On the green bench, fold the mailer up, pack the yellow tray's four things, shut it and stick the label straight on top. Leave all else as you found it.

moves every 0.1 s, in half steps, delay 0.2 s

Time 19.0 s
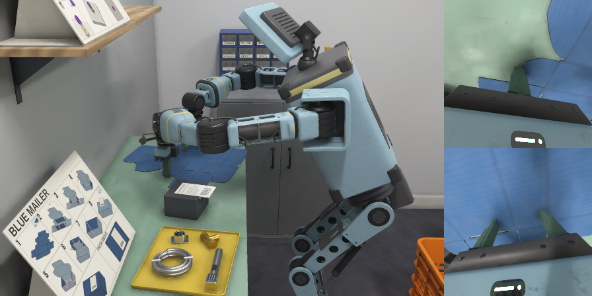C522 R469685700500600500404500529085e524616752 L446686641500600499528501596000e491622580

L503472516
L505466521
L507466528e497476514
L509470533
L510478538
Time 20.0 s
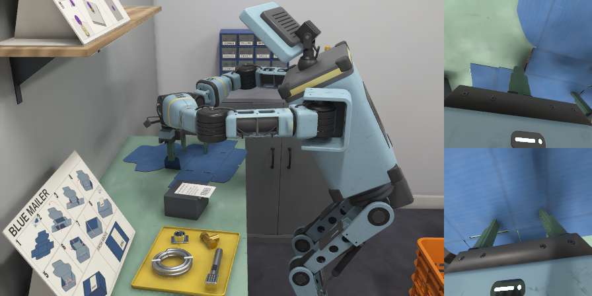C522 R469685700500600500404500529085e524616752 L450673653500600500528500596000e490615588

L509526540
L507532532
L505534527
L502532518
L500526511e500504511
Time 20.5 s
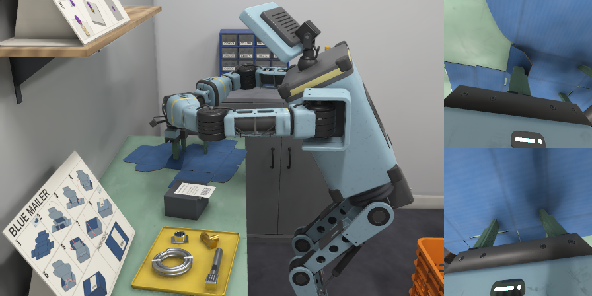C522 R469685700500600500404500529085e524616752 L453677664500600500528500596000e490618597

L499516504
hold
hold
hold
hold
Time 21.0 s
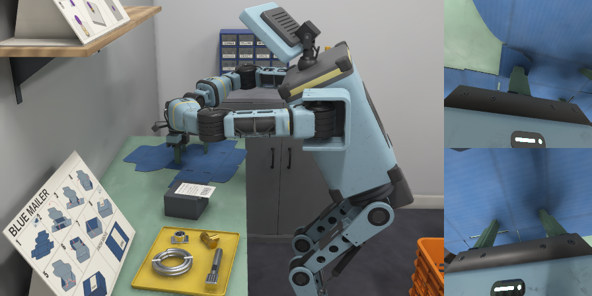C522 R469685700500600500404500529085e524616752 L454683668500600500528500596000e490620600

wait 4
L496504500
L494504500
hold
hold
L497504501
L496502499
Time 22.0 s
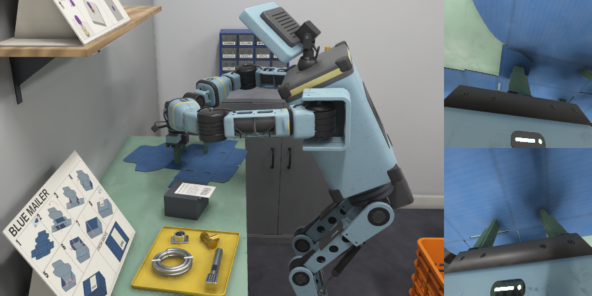C522 R469685700500600500404500529085e524616752 L454683668500600500528500596000e490620600

L493496489
L490488475
L483476453
L485470441500504500500
L512478445498524499500
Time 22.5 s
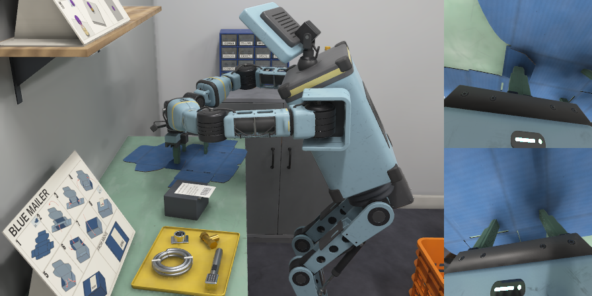C522 R469685700500600500404500529085e524616752 L453682665500600500528500596000e490620598

L543492458498546499500
L568502472500562500500e506494443
L585508482499572497500e507496451
L599510496499574497500e505500468
L611512507499574497500e503504480
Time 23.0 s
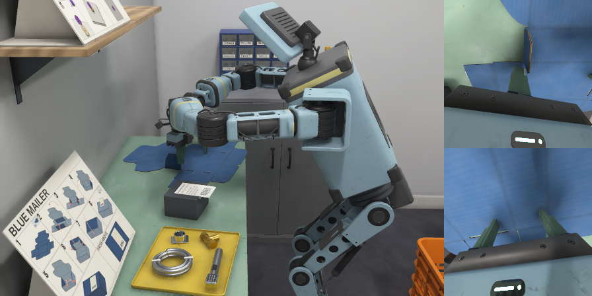C522 R469685700500600500404500529085e524616752 L461677652499600500556500583000e490617581

L611512511500574500500e501504496
L612512514500572500500e499502508
L612510514499572497500
L608510514499572497500
L594510511499564497500
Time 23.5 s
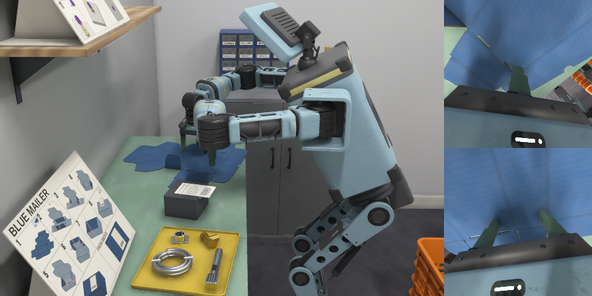C522 R469685700500600500404500529085e524616752 L491679653499600500597501526000e491617577

L576514509498552499500
L549520507500532500500
L522526504501514498500
L506528500
L500526500
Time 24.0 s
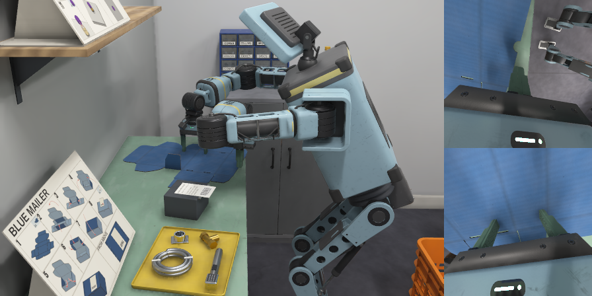C522 R469685700500600500404500529085e524616752 L515682656499600500596501473000e490620584

L497516501
hold
hold
R500530500 L485508505
R500532500 L478504507e499492502
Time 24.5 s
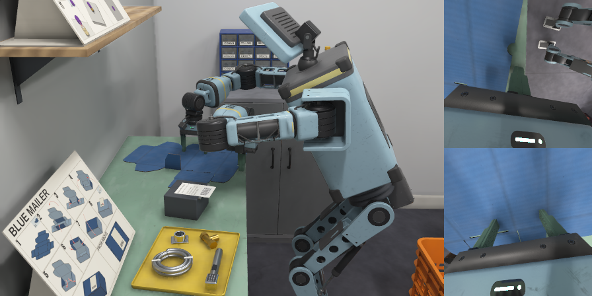C522 R469685700500600500404500529085e524616752 L516686656500600500596500471000e490622584

R500534500 L476502508
hold
hold
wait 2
L486502503
L483502505
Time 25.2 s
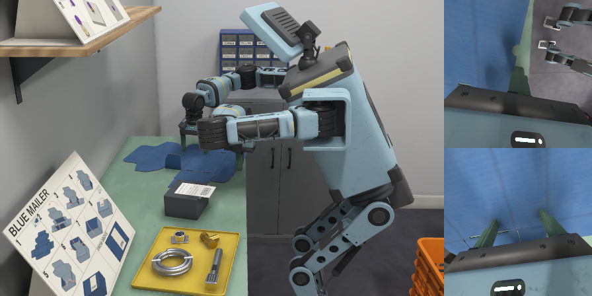C522 R469685700500600500404500529085e524616752 L514686657500600499596499471000e490621584

L483494505
L483486506
L482474508
L478466509
L472462511
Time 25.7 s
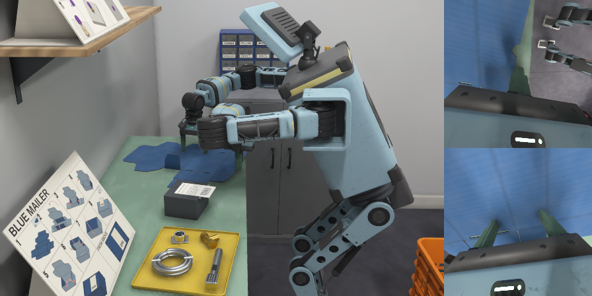C522 R469685700500600500405500530085e524616752 L514684657501600499596498471000e490620584

L467460514
L460460515
L453466517
L441478521
L429490525
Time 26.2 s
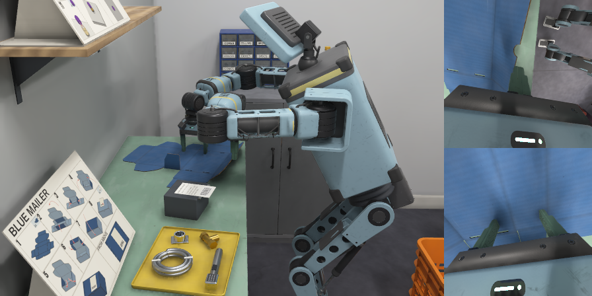C522 R469685700500600500405500530085e524616752 L509673658501600498596498471000e490615584

L427506524
L436514519e499500515
L441522517
L446530514
L455540511
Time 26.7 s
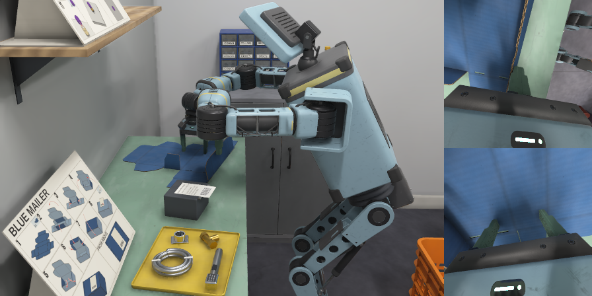C522 R469685700500600500405500530085e524616752 L493672663500600500596500471000e490613587

L465544508
L475544506
L477548504
L482544504
hold
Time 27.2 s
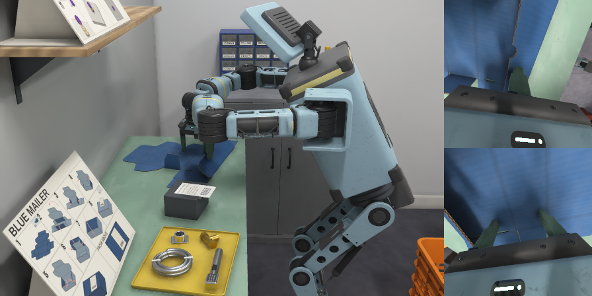C522 R469685700500600500405500530085e524617751 L485678666500600500596500471000e490617589

hold
L487534501
hold
hold
hold
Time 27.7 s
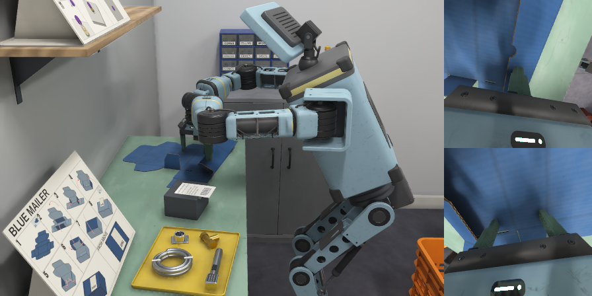C522 R469685700500600500405500530085e524617751 L485679666500600500596500471000e489618590

hold
hold
hold
hold
hold
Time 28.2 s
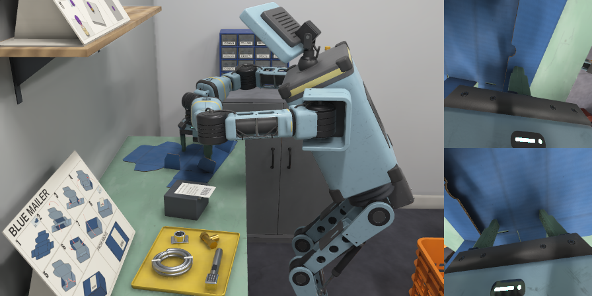C522 R469685700500600500405500530085e524617752 L484681666499600500596501471000e489619590

hold
L507510492
L523504483
L546494468e501490473
L560482458499500497540e503482463
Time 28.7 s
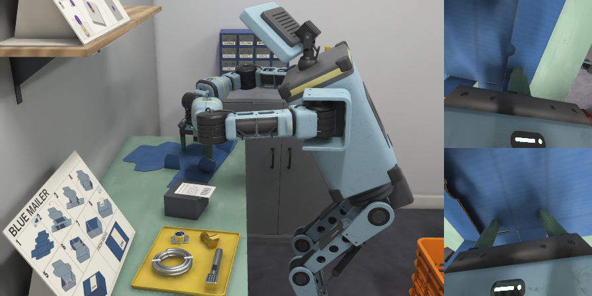C522 R469685700500600500405500530085e524616752 L485680666499600500596501471000e489618589

L566478454
L567486450
L565508434
L555530420
L526536418
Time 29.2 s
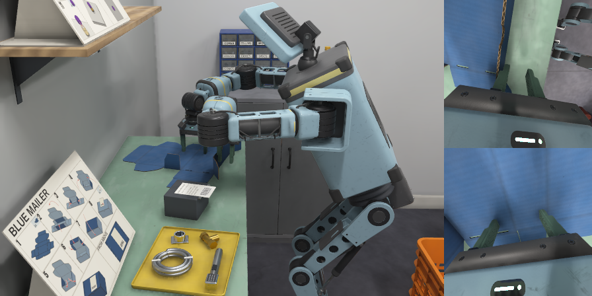C522 R469685700500600500405500530085e524616752 L503676653499600500596501471040e491615579

L493530427498500499510e525506426
L462518452
L442506477
L433500490
L432500500
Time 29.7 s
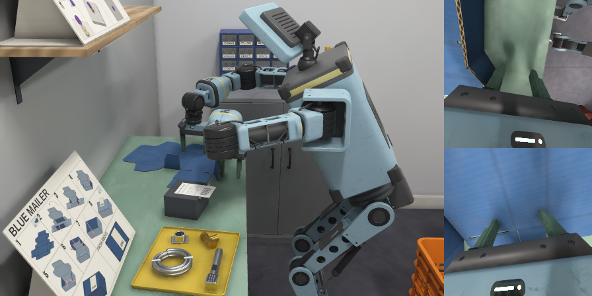C522 R469685700500600500405500530085e524617752 L503683635499600500596500471050e496618560

L443502517
L458502534
L475502544
L484504556502502501500e481498551
L487506565503504499500e481498557
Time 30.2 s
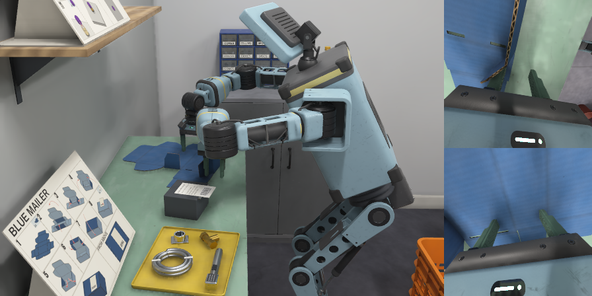C522 R469685701500600500405500530085e524617752 L490683638500600499596500472048e496618562

L489508571503506497482
L500510568
L512508566504510495470
L514504531499504497500
L514502514500502500490
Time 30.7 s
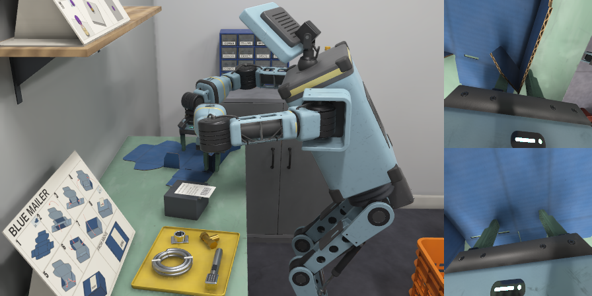C522 R469685702500600501404500529084e524616752 L488683652499600500596501472024e492618574

L511502506
L508502503501502498497
hold
hold
hold
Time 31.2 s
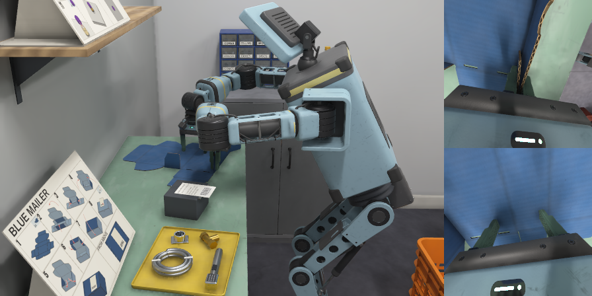C522 R469685701500600501404500528084e524616752 L491683654499600500596501471007e491619578

L495500509501500498533
L487494512501498498540
L480482497499498497538
L478470473
L489458455500500500500
L502450454501498503510e512466451
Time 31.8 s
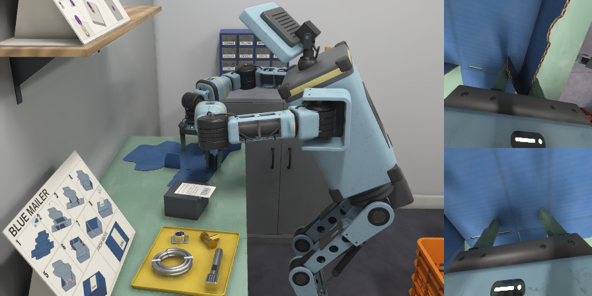C522 R469685701500600500404500528084e524616752 L489681655500600499596500472041e491618579

L496460477504478506500
L480470501509454512500
L467472515513438517500
L461470518516428521500
L463478519520424520500e500488500
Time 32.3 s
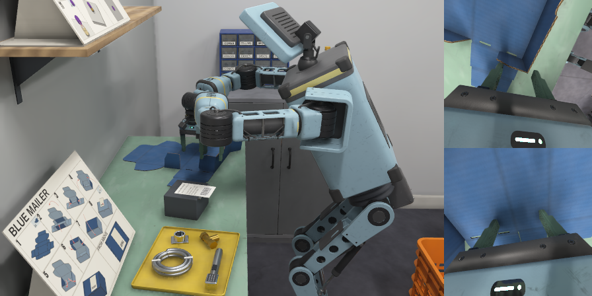C522 R469685701500600500404500528084e524616752 L486669648494600503599506490060e493611570

L469488516525424518500e501498498
L472498513532424516500e502512488
L472504511535426515500e502518488
L472506511537426516500e501520498
L475512510535428515500e499524504
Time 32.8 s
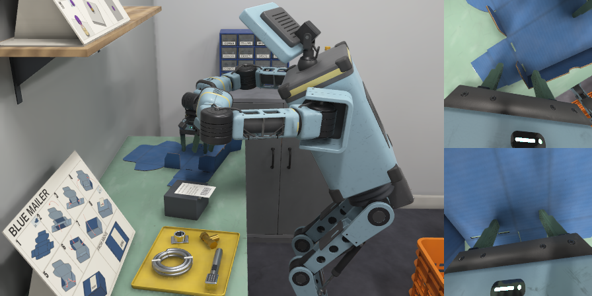C522 R469685701500600500404500528084e524616752 L478664652472595511579517559060e493611569

L478534507529442513500
L481556506521458508500
L486572503511478504500
L491574501
L496556500
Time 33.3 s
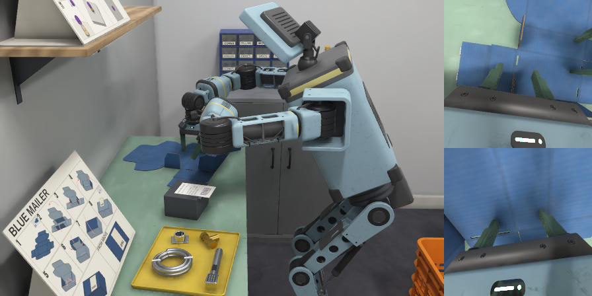C522 R469685701500600500404500528084e524616752 L472671655452586514531501595060e493619570

R502530494 L495534502
R503516497 L489518502e499500504
R504494501500504500460 L482508502
R514454509500504500460 L482506504
R528414517499502502460 L486504503
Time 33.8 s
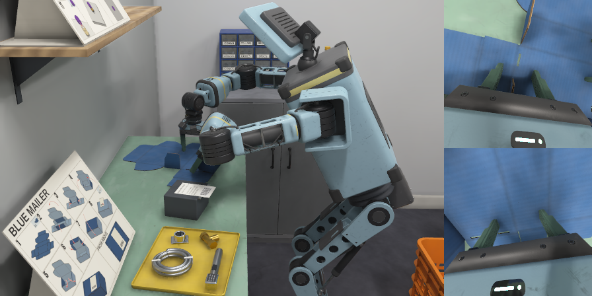C522 R469685701500600500404500528084e524616752 L471683655450586514528500596060e493626571

R562412523499502502469e533444555 L493512502
R583434524 L497520501
R558466515 L500522500
R519492505
hold
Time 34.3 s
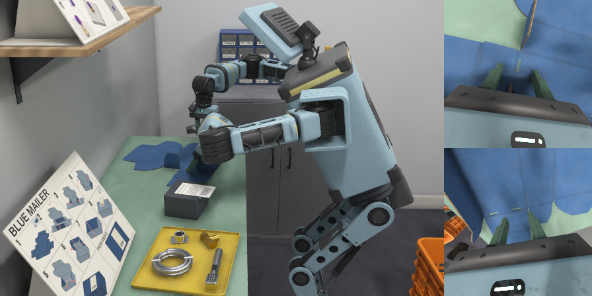C522 R482667705499600500405499530040e531606764 L468684656450585515528500596060e493626572

hold
L499522502
hold
hold
hold
hold
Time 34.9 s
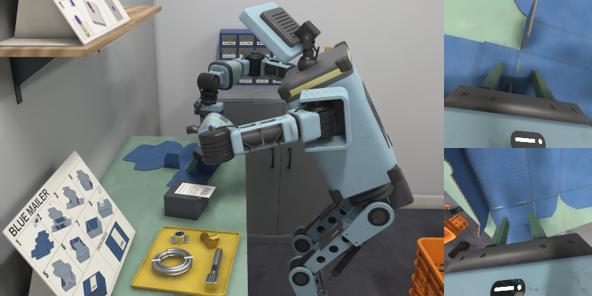C522 R484666706499600500405499530040e533605765 L468684656450586515528500596060e493626572

R495504502
hold
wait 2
R548486503
R599474502
R620480491e537480539
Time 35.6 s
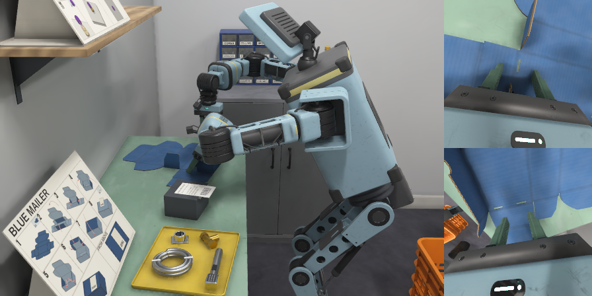C522 R484666706499600500405499530040e533606765 L468684656450586515528500596060e493626572

R620494476e525484524
R619504467e513490511
R610516468
R573556480
R536594490
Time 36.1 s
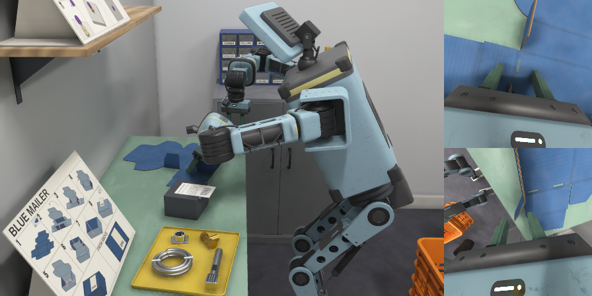C522 R515662702499600500405499530040e541602774 L468684656450586515528500596060e493626572

R512594496
R499570504500500500510
R479538522e509514510
R463512537
R452500544
